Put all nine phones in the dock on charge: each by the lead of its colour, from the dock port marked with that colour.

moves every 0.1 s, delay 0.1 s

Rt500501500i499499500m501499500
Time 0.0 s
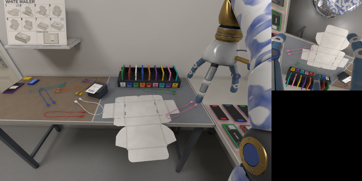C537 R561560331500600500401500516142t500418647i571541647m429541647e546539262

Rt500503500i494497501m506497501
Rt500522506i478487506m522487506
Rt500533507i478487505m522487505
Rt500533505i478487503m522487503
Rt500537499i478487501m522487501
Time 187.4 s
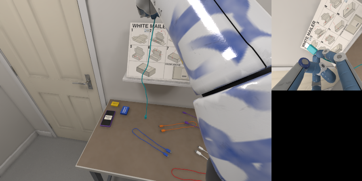C537 R518510363524542587489591459012t500528599i505504643m493503644e532539256

hold
hold
hold
hold
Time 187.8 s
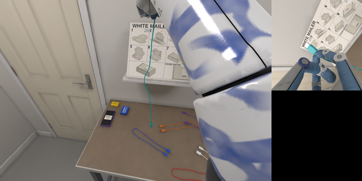C537 R518510363524542587489591459012t500528599i505504643m493503644e532539256

hold
hold
hold
hold
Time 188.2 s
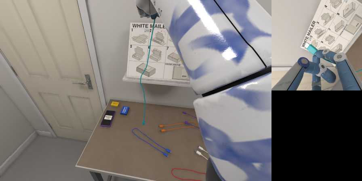C537 R518510363524542587489591459012t500528599i505504643m493503644e532539256

hold
hold
hold
hold
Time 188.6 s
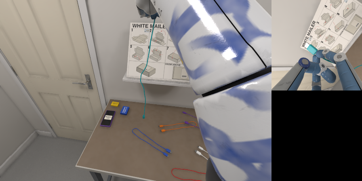C537 R518510363524542587489591459012t500528599i505504643m493503644e532539256

hold
hold
hold
hold
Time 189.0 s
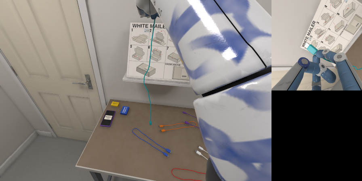C537 R518510363524542587489591459012t500528599i505504643m493503644e532539256

hold
hold
hold
hold
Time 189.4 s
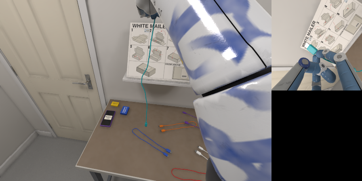C537 R518510363524542587489591459012t500528599i505504643m493503644e532539256

hold
hold
hold
hold
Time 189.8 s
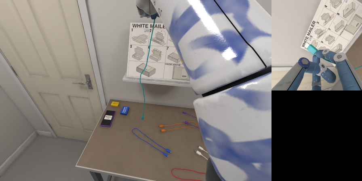C537 R518510363524542587489591459012t500528599i505504643m493503644e532539256

hold
hold
hold
hold
